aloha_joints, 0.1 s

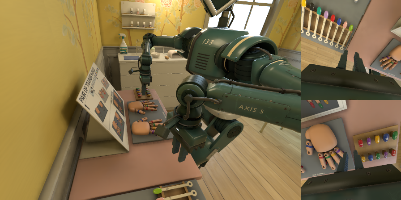R joints 86 53 -105 129 74 -78 80, 341 -184 69, 5 -1 -100, -1 -100 1, 18. L joints 70 87 -72 125 88 -89 51, 335 365 144, 0 -1 -100, 22 -97 1, 21. Torso joints 391. Base. Camera 495 621 488, -21 -84 -50, -97 22 4
[1.214, 1.510, -1.253, 2.183, 1.537, -1.546, 0.894, 0.19, 1.500, 0.920, -1.833, 2.254, 1.283, -1.353, 1.389, 0.16, 0.391, 0.000, 0.000, 0.000]

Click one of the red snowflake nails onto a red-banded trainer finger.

[1.214, 1.510, -1.254, 2.181, 1.536, -1.546, 0.893, 0.19, 1.493, 0.999, -1.834, 2.169, 1.339, -1.333, 1.218, 0.16, 0.391, 0.000, 0.000, 0.000]
